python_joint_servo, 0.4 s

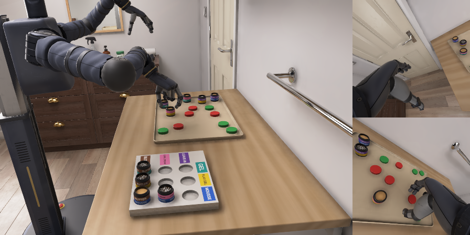R joints 74 55 -85 128 -138 99 -78, 478 -237 83, 0 0 -100, 85 -53 0, 50, tips 15 14 124, 24 79 126, 6 79 125, -10 40 66, -22 40 60. L joints 91 61 -56 117 75 -98 50, 495 269 320, 0 0 -100, -100 0 0, 96, tips 15 12 123, 21 -106 124, 4 -106 125, -13 -107 122, -28 -104 102. Torso joints 681. Base. Camera 183 -1261 467, 28 88 -38, 95 -32 -6
right.servo_j([1.293, 0.953, -1.481, 2.227, -2.412, 1.720, -1.359])
right.gripper.move(0.050)
right.move_thumb(0.015, 0.014, 0.124)
right.move_index(0.024, 0.079, 0.126)
right.move_middle(0.006, 0.079, 0.125)
right.move_ring(-0.010, 0.040, 0.066)
right.move_little(-0.022, 0.040, 0.060)
left.servo_j([1.582, 1.065, -0.980, 2.040, 1.317, -1.718, 0.867])
left.gripper.move(0.096)
left.move_thumb(0.015, 0.012, 0.123)
left.move_index(0.021, -0.106, 0.124)
left.move_middle(0.004, -0.106, 0.125)
left.move_ring(-0.013, -0.107, 0.122)
left.move_little(-0.028, -0.104, 0.102)
torso.move(0.681)
base.move(0.000, 0.000, 0.000)

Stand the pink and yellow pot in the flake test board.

right.servo_j([1.294, 0.745, -1.499, 2.113, -2.434, 1.724, -1.367])
right.move_index(0.024, 0.080, 0.125)
right.move_little(-0.021, 0.040, 0.060)
left.servo_j([1.584, 1.063, -0.979, 2.042, 1.318, -1.720, 0.870])
